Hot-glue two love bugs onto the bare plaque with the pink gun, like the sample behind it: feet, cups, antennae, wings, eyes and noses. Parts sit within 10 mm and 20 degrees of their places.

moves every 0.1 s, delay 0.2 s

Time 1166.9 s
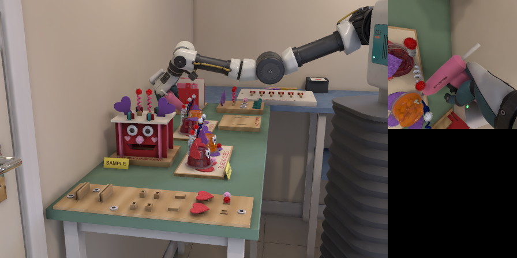C516 R476586646512581558412535468000t514520625i520532597m506534596r492523573l484526586e565545605

R505505506i499498493m499500497
R505501503500499500500i499497494m499500498
R504498501
hold
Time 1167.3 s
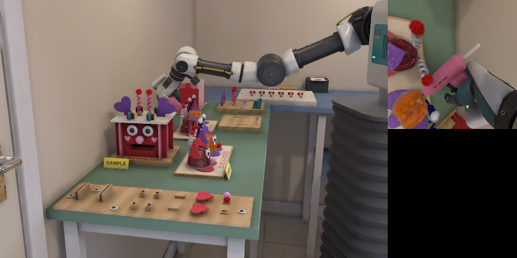C516 R477591649511581557412535467000t514520625i519532594m505535595r492523573l484526586e567547607

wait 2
Ri500499494m501497491
Ri500498493m501494488
hold
Rt500502500i500498496m500495492
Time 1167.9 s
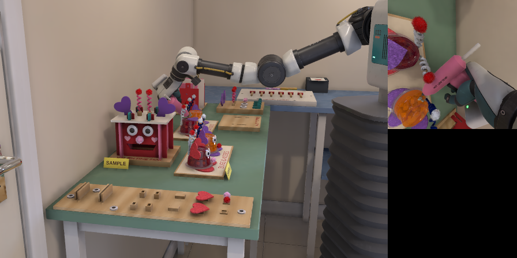C516 R478591649511581557413535466000t514520625i519532593m505535593r492523573l484526586e567548608

Rl507499494
Rl507499493
Ri500499496
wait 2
Ri500498493m500496489
Rm500495488
hold
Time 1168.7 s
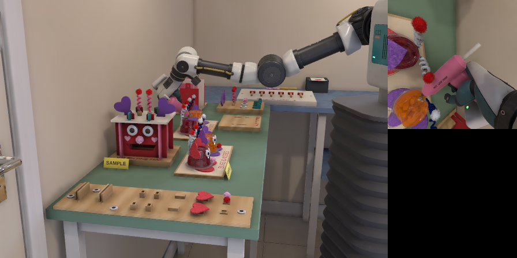C516 R478591649511581557413535466000t514520625i519532590m505534590r492523572l484526585e567548608

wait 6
R501495500
R501492501
R501490502
hold
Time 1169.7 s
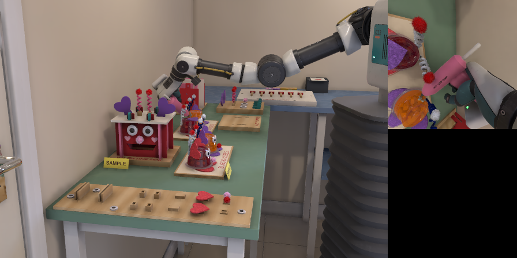C516 R478591649511581557413535466000t514520625i519531589m505534589r492523572l484526585e567548608

R502494499
R504492497
R505491497
hold
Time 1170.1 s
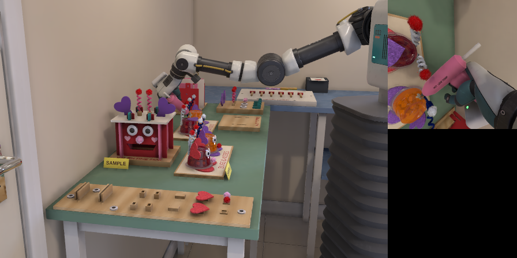C516 R477589650511581557413535466000t514520625i519531589m505534589r492523572l484526585e567547608

hold
hold
Ri500501506m500503508
Rm500506510
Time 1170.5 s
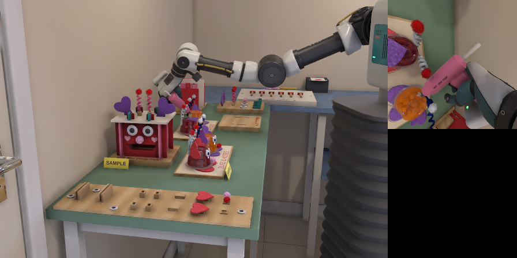C516 R478587649511581557413535466000t514520625i519531589m505534589r492523572l484526585e568548609

Ri500502506m500508512
Ri500501505m500505508
Rt500501500i500500504m500499504
Ri500499503m500496501
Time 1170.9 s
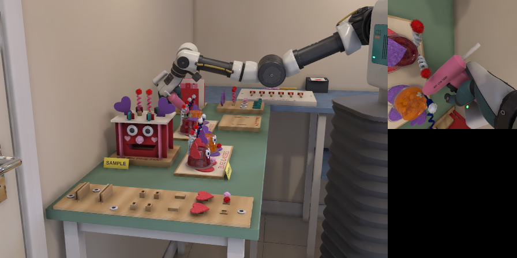C516 R478587649511581557413535466002t514520625i519534597m505540601r492523573l484526585e568548609

Ri500500502
hold
hold
R495491491
R488483482503497501500
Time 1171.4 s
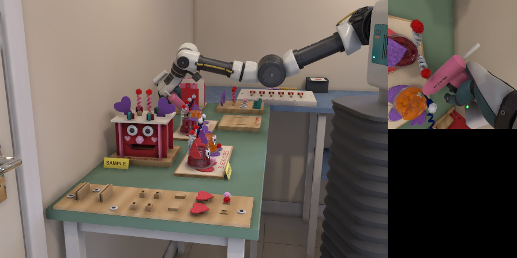C516 R478587649511581557413535466000t514520625i519534602m505537603r492523573l484526585e568548609

R478469472517481501500
R477460471532464500500
R494457482543455493500
R519460502548456486500
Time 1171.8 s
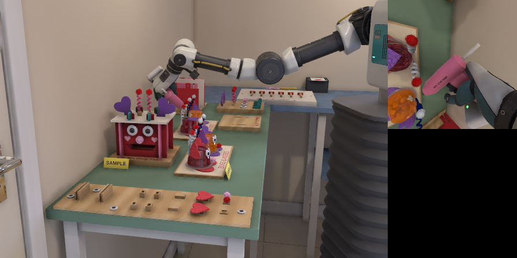C516 R472580643502574567418539459001t514520625i519534602m505537603r492523573l484526585e565545604

R545470525548462479500
R559478539547468476500
R569488545545473474500
R574496543545475473500
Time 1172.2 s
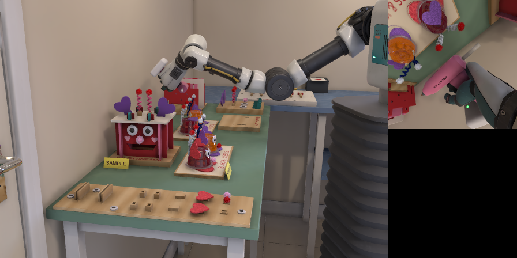C516 R478565646465527590454579458001t514520625i519534602m505537603r492523573l484526585e572558600

R575503538544477472500
R573509529544480470500
R570515522545482469500
R565518514546484467500
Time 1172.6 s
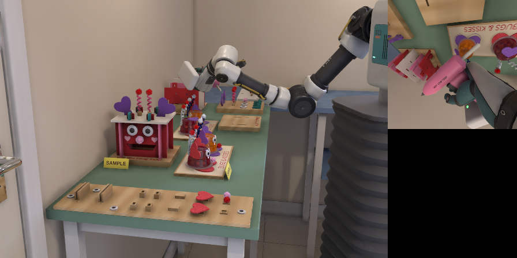C516 R504563661439493579493600504001t514520625i519534602m505537603r492523573l484526585e596576616

R563520510548484465500
R559520506549484463500
R554521506550484462500
R542523506551485461500
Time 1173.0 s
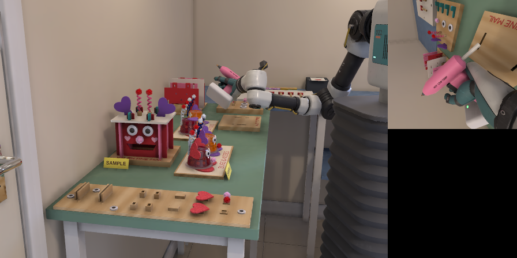C516 R527570666418483554525574562001t514520625i519534602m505537603r492523573l484526585e628582632

R528527507552486462500
R514526505540490472500
R505522503521495485500
R500512499
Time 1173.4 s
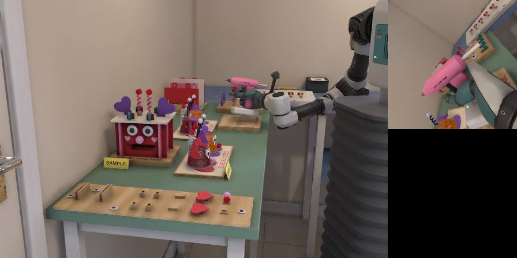C516 R542582668404503528528496596001t514520625i519534602m505537603r492523573l484526585e654570647

hold
R499501499499500500500
hold
hold
